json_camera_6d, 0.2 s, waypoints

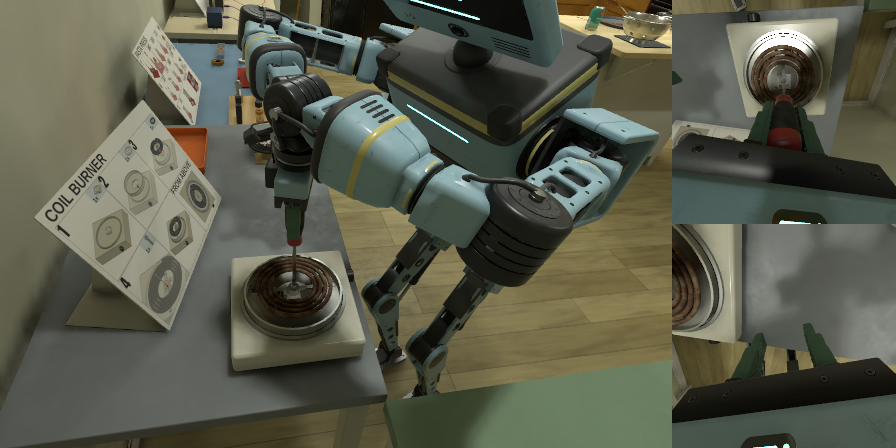R -94 -80 898, -8 77 63, -56 -56 61, 50. L -67 0 683, -8 76 64, -8 64 -77, 29. Base. Camera 681, 8 -76 -64
{"right": {"position": [-0.094, -0.080, 0.898], "rotation": [-0.823, 0.309, -0.476, -0.562, -0.560, 0.609], "gripper": 0.050}, "left": {"position": [-0.067, 0.000, 0.683], "rotation": [0.993, 0.117, -0.008, -0.082, 0.637, -0.767], "gripper": 0.029}, "base": [0.000, 0.000, 0.000]}

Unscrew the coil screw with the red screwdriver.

{"right": {"position": [-0.094, -0.080, 0.898], "rotation": [-0.823, 0.309, -0.476, -0.562, -0.560, 0.608], "gripper": 0.050}, "left": {"position": [-0.069, 0.005, 0.689], "rotation": [0.996, 0.034, 0.081, 0.040, 0.641, -0.766], "gripper": 0.000}, "base": [0.000, 0.000, 0.000]}
